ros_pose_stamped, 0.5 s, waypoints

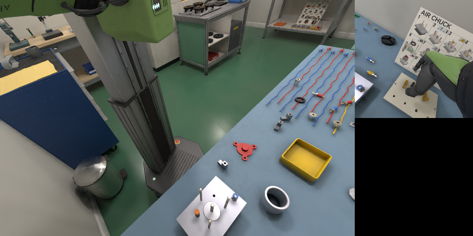R 439 -526 983, 4 21 -98, 98 -20 -1, 40, tips 15 9 124, 15 84 126, 7 43 74, -10 40 66. Base. Camera 420 -412 1351, -42 56 -72, 87 48 -13
pose: {position: {x: 0.4388, y: -0.5255, z: 0.9826}, orientation: {x: -0.772, y: -0.627, z: -0.081, w: 0.072}}
gripper: {position: 0.0398}
thumb: {thumb_x: 0.0146, thumb_y: 0.0087, thumb_z: 0.1240}
index: {index_x: 0.0150, index_y: 0.0839, index_z: 0.1256}
middle: {middle_x: 0.0066, middle_y: 0.0431, middle_z: 0.0745}
ring: {ring_x: -0.0102, ring_y: 0.0405, ring_z: 0.0658}
base: {forward: 0.0000, left: 0.0000, turn_left: 0.000}

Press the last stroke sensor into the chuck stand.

pose: {position: {x: 0.4584, y: -0.5555, z: 0.9875}, orientation: {x: -0.840, y: -0.534, z: -0.075, w: 0.050}}
gripper: {position: 0.0395}
thumb: {thumb_x: 0.0146, thumb_y: 0.0084, thumb_z: 0.1244}
index: {index_x: 0.0150, index_y: 0.0841, index_z: 0.1254}
middle: {middle_x: 0.0066, middle_y: 0.0432, middle_z: 0.0746}
ring: {ring_x: -0.0102, ring_y: 0.0405, ring_z: 0.0654}
